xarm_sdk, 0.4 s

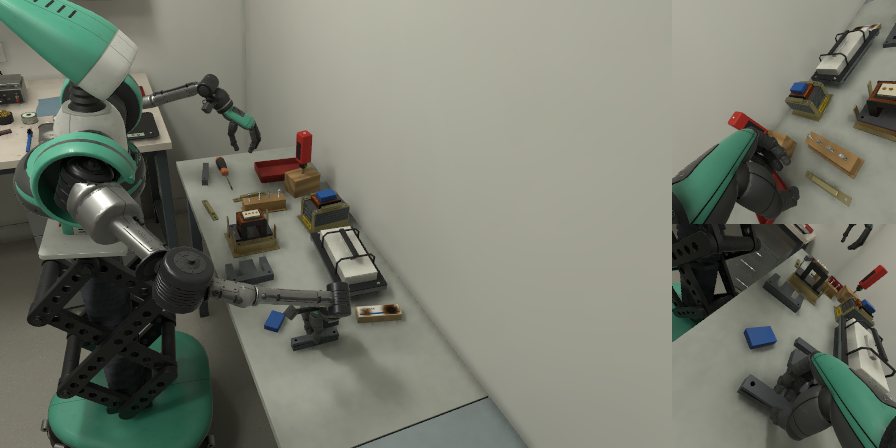R 491 -352 28, 1 -8 -100, -8 99 -8, 14, tips 15 29 124, 24 58 125, 3 58 125, -10 40 61, -21 40 55. L 406 320 194, 1 0 -100, -96 30 -1, 29, tips 15 -25 124, 21 -69 126, 4 -69 125, -12 -70 122, -28 -72 109. Base. Camera 238 -1173 1005, 26 76 -59, 96 -26 8
right.set_servo_cartesian([491.4, -352.0, 27.9, -175.6, 0.2, -175.5])
right.set_gripper_position(122)
right.move_thumb(14.9, 29.3, 124.2)
right.move_index(23.8, 58.1, 125.1)
right.move_middle(3.4, 58.0, 125.1)
right.move_ring(-9.9, 40.2, 60.9)
right.move_little(-21.0, 40.1, 55.0)
left.set_servo_cartesian([406.0, 319.7, 193.6, -179.5, 0.3, -107.2])
left.set_gripper_position(260)
left.move_thumb(15.3, -24.6, 124.3)
left.move_index(20.9, -69.1, 125.6)
left.move_middle(4.2, -68.9, 125.4)
left.move_ring(-12.4, -69.9, 121.6)
left.move_little(-27.5, -72.0, 109.0)
base.move(0.0, 0.0, 0.0)

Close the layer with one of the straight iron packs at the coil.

right.set_servo_cartesian([491.6, -352.0, 33.5, -175.6, 0.1, -175.6])
right.set_gripper_position(0)
right.move_thumb(18.9, 61.5, 110.7)
right.move_index(20.8, 42.1, 118.2)
right.move_middle(4.7, 41.8, 117.3)
right.move_ring(-9.9, 41.2, 57.9)
right.move_little(-21.3, 40.9, 51.8)
left.set_servo_cartesian([406.3, 319.7, 193.5, -179.5, 0.3, -107.2])
left.set_gripper_position(262)
left.move_thumb(15.3, -24.7, 124.3)
left.move_index(20.9, -69.0, 125.7)
left.move_middle(4.1, -68.9, 125.4)
left.move_ring(-12.4, -69.8, 121.7)
left.move_little(-27.4, -72.2, 109.0)
base.move(0.1, -0.2, 0.0)
